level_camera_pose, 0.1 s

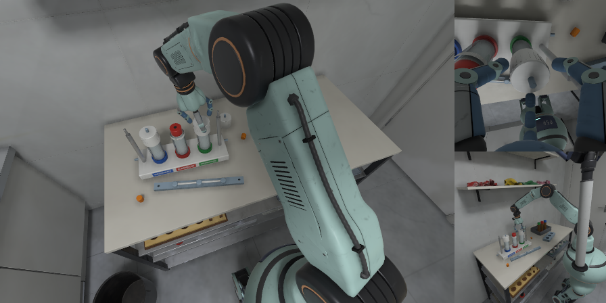R -97 540 513, 18 98 5, 96 -16 -21, 70, tips 0 -43 147, 38 21 146, -37 22 146. Base. Head -19 55. Camera 747, 0 82 57, 100 0 0
R476635378518598505596484479070t500500500i500500500m500500500 B500500500 E500500

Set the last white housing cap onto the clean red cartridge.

R476629379518598505597483482070
